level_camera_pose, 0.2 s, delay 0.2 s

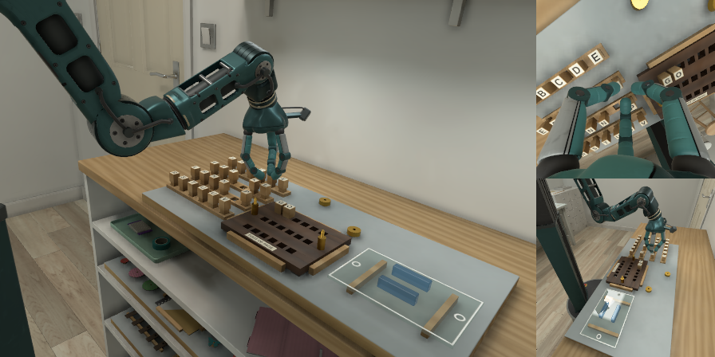R 20 306 794, 12 99 -11, -25 -8 -96, 20, tips 0 -18 152, 16 9 151, -15 9 152. Base. Camera 402, 2 37 93, 100 -6 0
R505576448512599489475492404020t500500500i500500500m500500500 B500500500

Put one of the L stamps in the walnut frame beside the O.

R503580451513599488474492404025t500498501i502501501m497501501
